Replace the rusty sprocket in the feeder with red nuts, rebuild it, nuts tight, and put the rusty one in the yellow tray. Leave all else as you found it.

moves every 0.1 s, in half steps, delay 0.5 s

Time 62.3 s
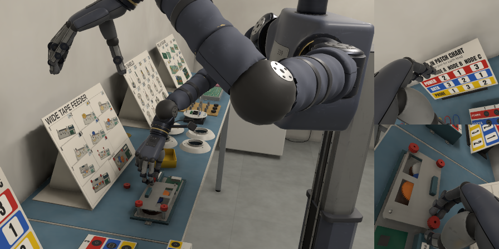C520 R483661561500600500446500416026t514526624i523567625m506567625r490540566l479539560e536590646 L458547451500600500599500511096t515512623i521394624m504394625r487393622l472396602e531541404

R501502498502608499500t501501500
R501502498502608499500
R502502499504608499500
R501502498504608499500e497546364
R501500496501594498500
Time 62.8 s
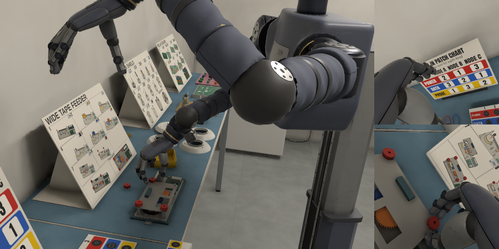C520 R483660560500600499400500500027t514526625i524567626m506567625r490540566l479539560e553611631 L458547451500600500599500511096t515512623i521394624m504394625r487393622l472396602e531541404

R501500496501552498500t501500500
R503502497501516498500
hold
hold
R500500500t500505500i500494500m500495500
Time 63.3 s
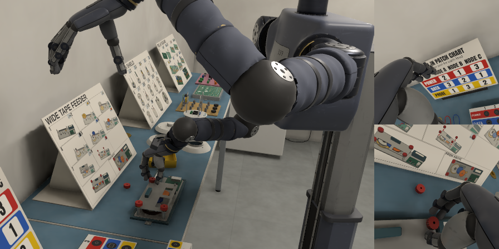C520 R483660560499600499436500577026t515527624i524567626m506567625r490540566l479539560e557626597 L458547450500600500599500511096t515512623i521394624m504394625r487393622l472396602e531541404

R498500499500498500500t499505500
Rt499505500i500494500m500495500
R500500500500498500500t500502499i500498499m500499499
Rt501511497i499494498m500495498r500500499l500500499
R502500499500496500500t502520493i498490497m500491496r500500497l500500497
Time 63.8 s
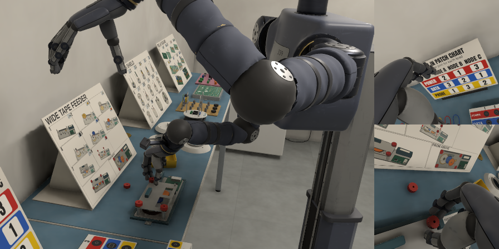C520 R483661560500600500442500581024t516527624i524566626m506566625r490540566l479539560e556626594 L458547451500600500599500511096t515512623i521394624m504394625r487393622l472396602e531541404

R502500499500484500500t502520493i498490497m500490496
R500500500500468500500t502521493i498489496m499490496r500500497
R501500502500450500500t501519493r500500497l501501498
R501500502500436500500l501501498e501480583
R501500502500420500500i499490497r500500497l501501498
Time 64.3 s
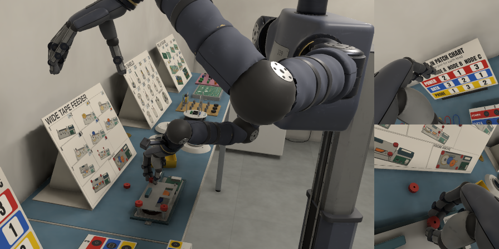C520 R483661560500600500440500580014t515532624i523561625m506562625r490540565l479540559e556626595 L458547451500600500599500511096t515512623i521394624m504394625r487393622l472396602e531541404

R501500502500406500500t500520493i499489497l500500498
R501500502500400500500t500519493r500501497l500500498e478434621
R501500502498400501500
R501500502498400499500t499517494i498491497m501493497l500501498
R500502500499400498500t498515495i499492497m501494498r499501498
